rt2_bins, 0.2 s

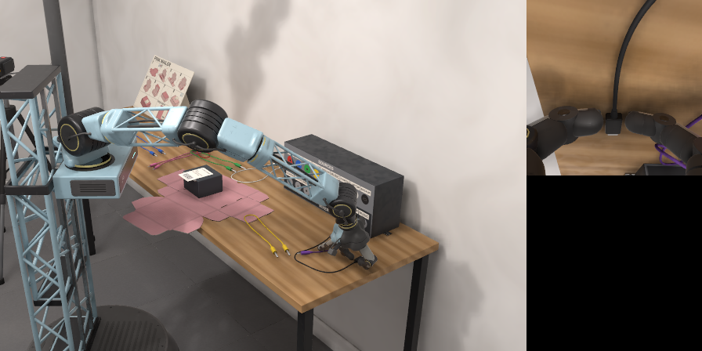R 929 -199 6, 24 28 -93, -67 74 5, 21, tips 0 -23 158, 30 125 157, 0 21 160, -30 125 157. Base. Camera 612 -1929 1112, 1 91 -42, 100 -1 0

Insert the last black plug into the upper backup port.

0 128 128 127 130 128 128 233 128 129 128 128 128 128 128 126 128 128 128 128 128 128 128
